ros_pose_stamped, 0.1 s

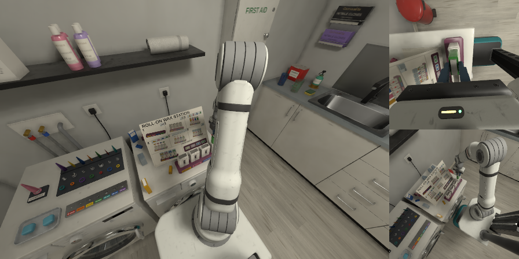R 421 -256 183, 0 0 -100, -100 -2 0, 21. Base. Camera -4 112 787, 62 -32 -71, -46 -89 0
pose: {position: {x: 0.4206, y: -0.2565, z: 0.1833}, orientation: {x: 0.716, y: -0.699, z: 0.002, w: 0.001}}
gripper: {position: 0.0213}
base: {forward: 0.0000, left: 0.0000, turn_left: 0.000}

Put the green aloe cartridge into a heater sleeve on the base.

pose: {position: {x: 0.4206, y: -0.2564, z: 0.1567}, orientation: {x: 0.715, y: -0.699, z: 0.002, w: 0.000}}
gripper: {position: 0.0000}
